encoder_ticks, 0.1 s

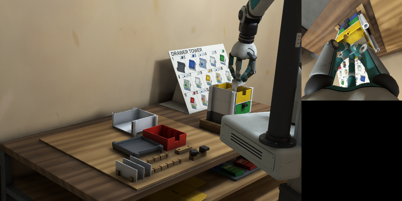R joints 14 23 99 0 48 -38, 626 -140 1030, 17 -4 -99, 91 40 13, 14, tips 0 -20 147, 10 -4 147, 7 10 148, -7 10 149, -11 -4 147. Torso joints 685. Base. Camera -932 890 1447, 89 -37 -28, -37 -93 5
2207,2313,3173,2048,2594,1621,14,0,-20,147,10,-4,147,7,10,148,-7,10,149,-11,-4,147,685,0,0,2048

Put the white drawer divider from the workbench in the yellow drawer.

2201,2323,3162,2039,2595,1636,0,0,-20,147,6,2,144,4,5,146,-4,3,145,-6,3,143,685,0,0,2048
